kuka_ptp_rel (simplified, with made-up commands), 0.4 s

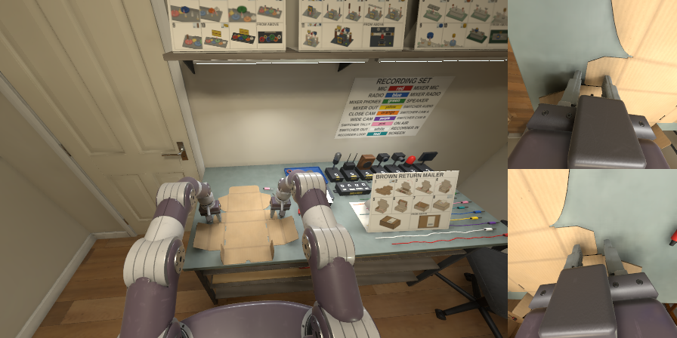R joints 1 61 8 72 10 39 -9, 558 -175 15, 0 11 -99, -1 -99 -11, 42. L joints -1 58 15 66 10 41 -6, 558 152 15, -1 -11 -99, 1 -99 11, 41. Torso joints 762. Base. Head -5 40. Camera 25 -8 789, 77 -7 -64, -8 -100 0

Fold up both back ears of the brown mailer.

R: PTP_REL {A1 -1.25, A2 0.28, A3 -0.21, A4 -0.57, A5 -0.06, A6 0.34, A7 1.35}
R: GRIP(40.5)
L: PTP_REL {A1 -1.01, A2 0.32, A3 -0.29, A4 -0.53, A5 0.08, A6 0.26, A7 1.58}
L: GRIP(39.9)
